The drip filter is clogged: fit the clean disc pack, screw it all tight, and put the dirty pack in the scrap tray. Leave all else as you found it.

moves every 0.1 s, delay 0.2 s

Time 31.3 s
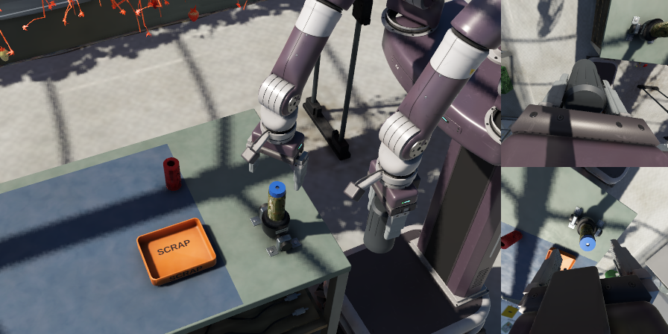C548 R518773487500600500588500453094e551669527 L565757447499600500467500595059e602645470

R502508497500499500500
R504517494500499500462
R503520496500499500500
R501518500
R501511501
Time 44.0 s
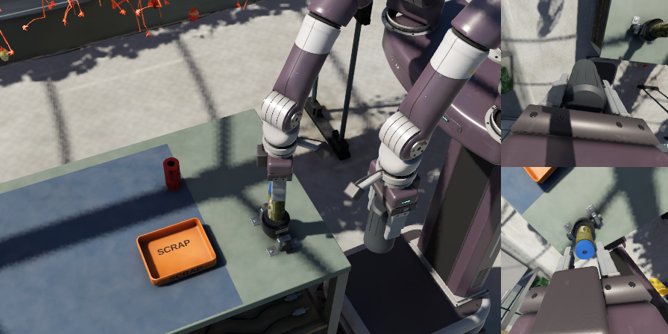C548 R519781485500600501511499599044e551676524 L566757447499600500467500595059e602645470

R501499501500531500500
R500499501500507500475
R500499501500478500500
R501499501499456500500
R501499501499447500500
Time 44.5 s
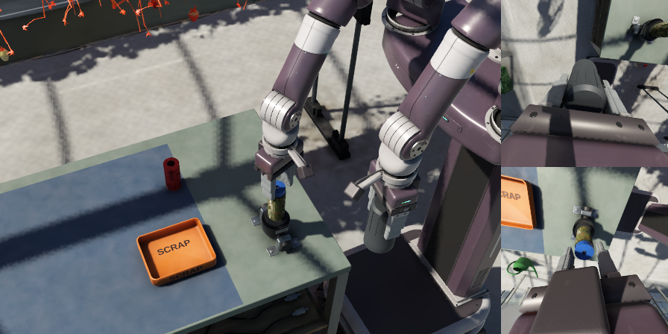C548 R519781485500600501570499571044e550676524 L566757447499600500467500595059e602645470

R501499501500445500500
R501499501500445500500
R501499501500444499500
R501499501500445499500
R501499501500446499500
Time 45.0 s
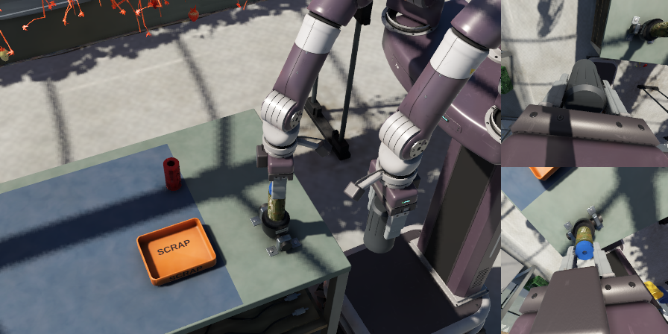C548 R519781485500600500484500599034e551676524 L565757447499600500467500595059e602645470

R501499501500446499500
R501499501500446499500
R501499501499445499500
R501499501499445499500
R501499501500445499500
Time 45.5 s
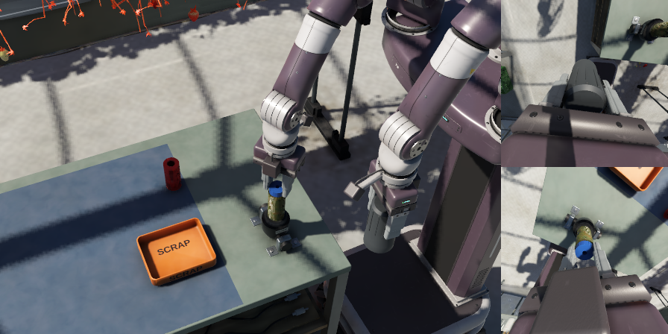C548 R519781485500600500403499526034e551676524 L565757447499600500467500595059e602645470

R502499501500445499500
R502499501500446499500
R502499501500446499500
R502499501501445499500
R502499501501446499500
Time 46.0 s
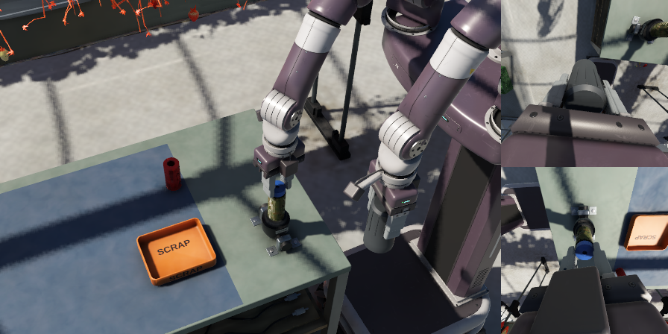C548 R519781485499600499429499429034e551675525 L565757447499600500467500595059e602645470

R502499501501445499500
R502499501501445499500
R502499501500445499500
R502499501500449500500
R502499501500469500500
